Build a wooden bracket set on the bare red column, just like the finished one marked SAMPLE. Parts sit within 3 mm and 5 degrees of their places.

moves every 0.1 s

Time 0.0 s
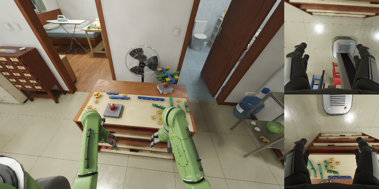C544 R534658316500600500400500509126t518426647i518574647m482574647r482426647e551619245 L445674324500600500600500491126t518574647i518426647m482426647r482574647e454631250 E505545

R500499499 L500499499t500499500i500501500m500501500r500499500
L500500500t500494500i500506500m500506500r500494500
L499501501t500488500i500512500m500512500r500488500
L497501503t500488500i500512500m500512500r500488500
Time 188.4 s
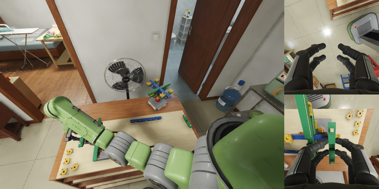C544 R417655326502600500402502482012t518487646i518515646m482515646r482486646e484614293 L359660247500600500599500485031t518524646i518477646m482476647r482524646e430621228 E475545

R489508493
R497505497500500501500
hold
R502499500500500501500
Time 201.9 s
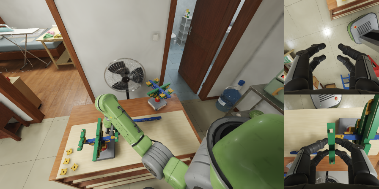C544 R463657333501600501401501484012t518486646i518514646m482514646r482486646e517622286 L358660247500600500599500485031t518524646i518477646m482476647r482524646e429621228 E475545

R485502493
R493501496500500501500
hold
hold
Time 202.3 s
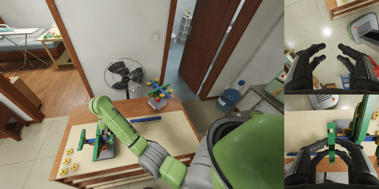C544 R458657331500600500401500485012t518486646i518514646m482514646r482486646e514623286 L358660247500600500599500485031t518524646i518477646m482476647r482524646e430621228 E475545

hold
R502499500
hold
R502500500
R503501500
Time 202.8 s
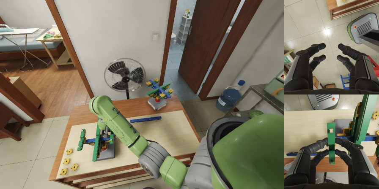C544 R458657332500600500401500485012t518486646i518514646m482514646r482486646e515623286 L358660247500600500599500485031t518524646i518477646m482476647r482524646e429621228 E475545

R503502500501499500500
R504502500e501499498
R503504500e501499498
R502508500e501503499
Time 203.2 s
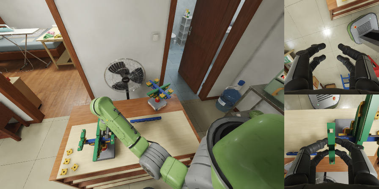C544 R459659332500600501401500484012t518486646i518514646m482514646r482486646e515624285 L358661247500600500599500485031t518524646i518477646m482476647r482524646e429621228 E475545

R502509499e501505499
R502505500e500502499
R501503500e500499499
R501501499500501500500e501497499 Le500501500
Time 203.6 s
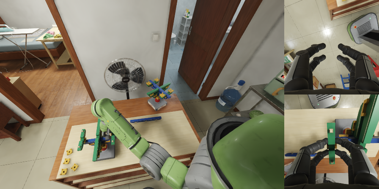C544 R459662332500600501401500484012t518486646i518514646m482514646r482486646e516625285 L358660247500600500599500485031t518524646i518477646m482476647r482524646e429621228 E475545

hold
hold
hold
hold
R502499500
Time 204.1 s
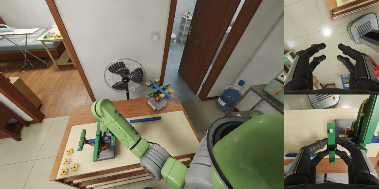C544 R459663332500600501401500485012t518486646i518514646m482514646r482486646e516624285 L358661247500600500599500485031t518524646i518477646m482476647r482524646e429622228 E475545

R503499500
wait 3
Rt500506498i500491497m500490496r500510496
Rt500499500i500499500m500499500r500501500
Ri500501500m500501500r500499500
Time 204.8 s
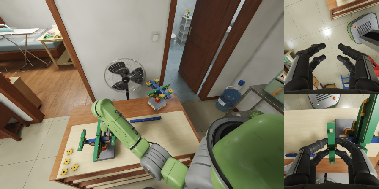C544 R460663332500600501401500485015t518485646i518515646m482515647r482485647e516624285 L358661247500600500599500485031t518524646i518477646m482476647r482524646e429622228 E475545

Rt500499500i500501500m500501500r500499500
Rt500498500i500502500m500502500r500498500
Rt500497500i500502500m500502500r500498500
Rt500497500i500504500m500504500r500497500
Ri500503500m500503500
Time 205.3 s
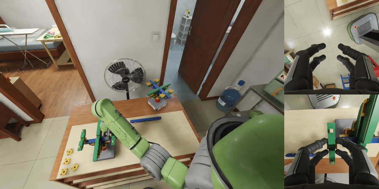C544 R460663332500600501401500485021t518481646i518518647m482518647r482482647e516624285 L358661247500600500599500485031t518524646i518477646m482476647r482524646e429622228 E475545

Rt500498500r500497500
hold
R502496500t500496500i500504500m500504500r500495500
R502489500
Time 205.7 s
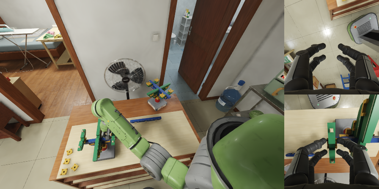C544 R460661332500600501401500485027t518478646i518522647m482522647r482478647e516624285 L358661247500600500599500485031t518524646i518477646m482476647r482524646e429622228 E475545

R502484500t500497500
R503481500
R510484504500497500500
R521491510500493500500
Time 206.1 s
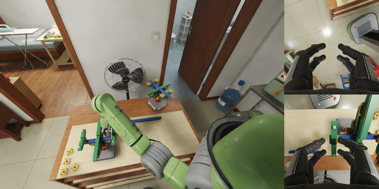C544 R463655334500600501402500482032t518476646i518524647m482524647r482476647e517619285 L358661247500600500599500485031t518524646i518477646m482476647r482524646e430622228 E475545

R528497515500488500500t500501499i500498499m500497499r500503499
R530501518500484500500t500506499i500491498m500491498r500509498
R530504519500482500500t500501500i500499500m500498500r500502500
R529506519500482500500t500505499i500493498m500492498r500507498
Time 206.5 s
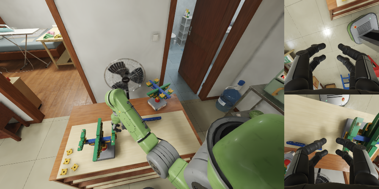C544 R475656341499600501409499459024t518479646i518520646m482519646r482481646e522618286 L358661247500600500599500485031t518524646i518477646m482476647r482524646e429622228 E475545

R528508520500482500500t500499501i500502501m500502501r500498501
R526510521500482499500
R525512521500482499500
R524514522500482500500
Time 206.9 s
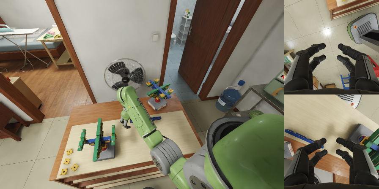C544 R486661351499600499423499436025t518479647i518520646m482520647r482480646e526619288 L358661247500600500599500485031t518524646i518477646m482476647r482524646e429622228 E475545

R522516522500482500500m500501500
R521517523501482500500
R519518523501482500500
R518519522501482500500
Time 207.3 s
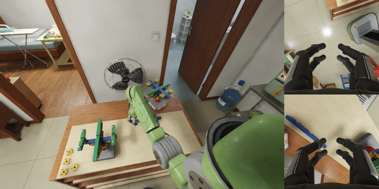C544 R494669361500600499444499417026t518479647i518521646m482521647r482480646e527620292 L358661247500600500599500485031t518524646i518477646m482476647r482524646e429622228 E475545

R516521522501482500500
R515522522501482500500
R514522522501482500500
R513523521501482500500
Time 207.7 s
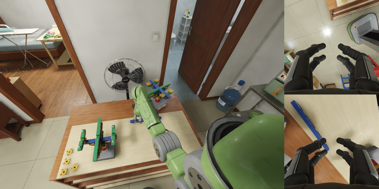C544 R500678370500600499469499405026t518479647i518521646m482521647r482480646e528622298 L358661247500600500599500485031t518524646i518477646m482476647r482524646e429622228 E475545

R513523521501482501500
R512523521501482501500
R513524521501482500500
R513524520501482500500
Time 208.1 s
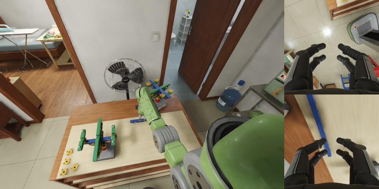C544 R505688379500600498492498400026t518479647i518521646m482521647r482480647e528622306 L358661247500600500599500485031t518524646i518477646m482476647r482524646e429622228 E475545

R514523519501484500500
R514523518501486500500
R512520514502490500500
R509515509
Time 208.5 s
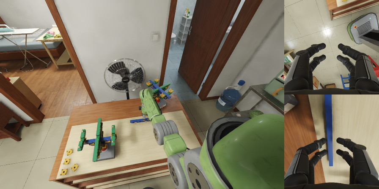C544 R511699387500600499514499401026t518479647i518521646m482521647r482480647e529622313 L358661247500600500599500485031t518524646i518477646m482476647r482524646e429622228 E475545

R506509504
hold
hold
hold
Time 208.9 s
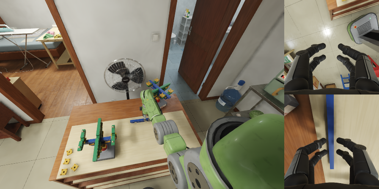C544 R512700387500600500514500401026t518479647i518521646m482521647r482480647e530622314 L358661247500600500599500485031t518524646i518477646m482476647r482524646e429622228 E475545

hold
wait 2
R500500500
hold
R500499499
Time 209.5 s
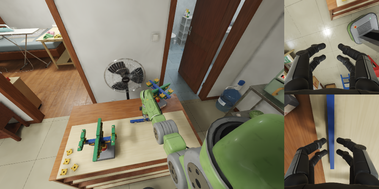C544 R511700388500600500513500401026t518479647i518521646m482521647r482480647e529622314 L358661247500600500599500485031t518524646i518477646m482476647r482524646e429622228 E475545

hold
hold
R501505499
R501511499
R502514499
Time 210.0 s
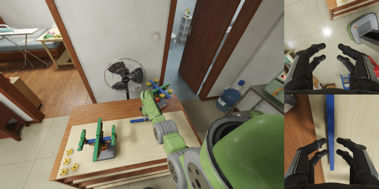C544 R511703388500600500513500401026t518479647i518521646m482521647r482480647e529623315 L358661247500600500599500485031t518524646i518477646m482476647r482524646e429622228 E475545

R502515500500500501500
R501512499
R501508499
hold
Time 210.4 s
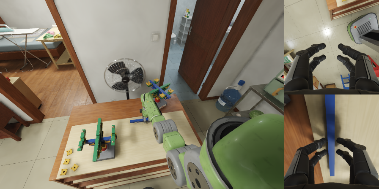C544 R512708388500600499514499401026t518479647i518521646m482521647r482480647e529624316 L358661247500600500599500485031t518524646i518477646m482476647r482524646e429622228 E475545

R500500499
hold
Rt500503500i500498500m500497500r500503500
Rt500505500i500496500m500495500r500505500
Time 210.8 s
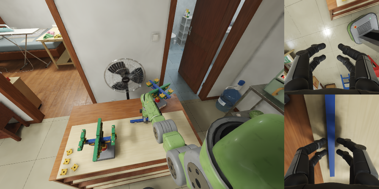C544 R512708388499600500513500401026t518479647i518521646m482521647r482480647e529624316 L358661247500600500599500485031t518524646i518477646m482476647r482524646e429622228 E475545

Rt500505500
Rt500505500i500495500m500495500r500505500
Rt500505500i500495500m500495500r500505500
Rt500501500m500499500r500501500
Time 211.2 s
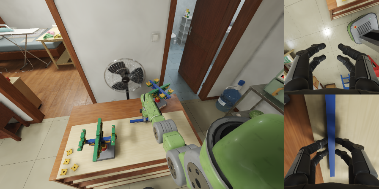C544 R511708388499600500514500401016t518485647i518516647m482516647r482484647e529624316 L358661247500600500599500485031t518524646i518477646m482476647r482524646e429622228 E475545

Rt500503499i500497499m500496499r500504499
Rt500508496i500489495m500488495r500512495
Rt500514494i500483492m500481492r500519491
Rt500515494i500481492m500480491r500521491
Rt500514494r500520491
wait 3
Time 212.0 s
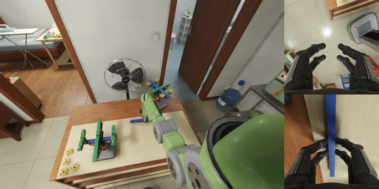C544 R512708388499600500513500401012t518486646i518515646m482515646r482486646e529624316 L358661247500600500599500485031t518524646i518477646m482476647r482524646e429622228 E475545

R501492499
R501484499
R500480499
R497479496
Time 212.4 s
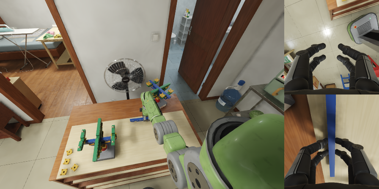C544 R512703387499600500513500401012t518486646i518515646m482515646r482486646e530623314 L358661247500600500599500485031t518524646i518477646m482476647r482524646e429622228 E475545

R488475491
R479472486
R472467482
R469462479
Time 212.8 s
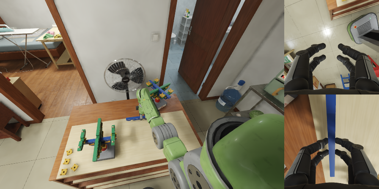C544 R503691382499600500513500401012t518486646i518515646m482515646r482486646e527622309 L358661247500600500599500485031t518524646i518477646m482476647r482524646e429622228 E475545

R469460478499499500500
R471459478
R472458477
R472459476
